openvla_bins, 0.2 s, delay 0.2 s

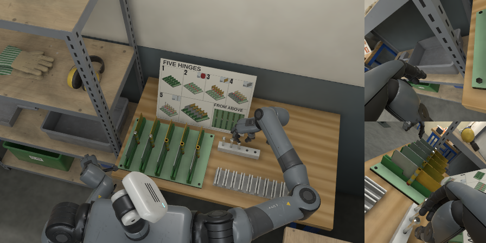R 252 72 1574, 3 51 86, -97 -21 15, 20, tips 17 28 124, 25 65 125, 6 65 125, -13 40 67. L -363 211 1605, 3 51 86, 48 75 -46, 96, tips 17 13 122, 29 -106 123, 6 -107 125, -18 -107 121. Base. Camera 1537, -3 -50 -86

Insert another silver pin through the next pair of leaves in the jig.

131 134 137 128 128 128 55 128 128 128 128 128 128 128 128 128 128 128 128 128 128 128 128 128 128 255 128 128 128 128 128 128 128 128 128 128 128 128 128 128 128
